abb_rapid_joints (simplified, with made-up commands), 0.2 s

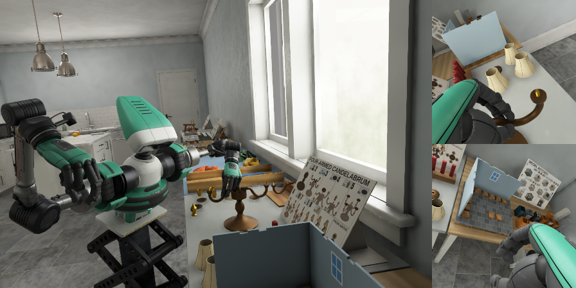R joints 108 72 -28 77 82 -115 -13, 464 -504 350, -1 1 -100, 96 27 -1, 27, tips 15 26 124, 24 68 126, 7 68 126, -10 40 67, -21 39 59. L joints 117 73 -86 126 113 -56 8, 444 112 147, -18 -26 -95, -66 75 -8, 3, tips 15 -36 124, 23 -54 125, 6 -56 125, -11 -43 56, -22 -41 51. Torso joints 121. Base. Camera 1044 -833 538, -54 83 -16, 84 54 -8
T_ROB_R: MoveAbsJ [107.9,71.6,-28.2,76.6,82.4,-114.7,-12.8], v10, fine, tool0;
T_ROB_R: g_MoveTo 26.7;
T_ROB_R: Set_thumb [14.8,26.1,124.4];
T_ROB_R: Set_index [24.2,67.7,125.6];
T_ROB_R: Set_middle [6.9,67.7,125.7];
T_ROB_R: Set_ring [-9.8,40.4,66.6];
T_ROB_R: Set_little [-21.3,39.1,59.2];
T_ROB_L: MoveAbsJ [116.6,73.1,-85.7,125.8,112.8,-56.2,7.6], v10, fine, tool0;
T_ROB_L: g_MoveTo 3.4;
T_ROB_L: Set_thumb [15.1,-36.4,124.1];
T_ROB_L: Set_index [23.5,-53.8,125.2];
T_ROB_L: Set_middle [6.0,-55.8,125.2];
T_ROB_L: Set_ring [-10.6,-42.7,56.0];
T_ROB_L: Set_little [-22.3,-41.5,50.6];
Set_torso [121.2];
Set_base [0.0,0.0,0.0];

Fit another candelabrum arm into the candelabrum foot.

T_ROB_R: MoveAbsJ [107.9,71.5,-28.2,76.6,82.3,-114.7,-12.8], v10, fine, tool0;
T_ROB_R: g_MoveTo 26.5;
T_ROB_R: Set_thumb [14.8,26.0,124.4];
T_ROB_R: Set_middle [6.8,68.4,125.6];
T_ROB_R: Set_ring [-9.9,40.4,66.4];
T_ROB_R: Set_little [-21.1,39.1,59.2];
T_ROB_L: MoveAbsJ [115.9,73.3,-86.0,125.8,112.4,-55.6,7.1], v30, fine, tool0;
T_ROB_L: g_MoveTo 0.0;
T_ROB_L: Set_thumb [15.4,-44.7,121.3];
T_ROB_L: Set_index [22.3,-48.8,123.4];
T_ROB_L: Set_middle [5.8,-52.7,123.8];
T_ROB_L: Set_ring [-10.3,-42.5,56.3];
T_ROB_L: Set_little [-21.9,-41.5,50.5];
Set_base [-0.2,0.0,0.0];
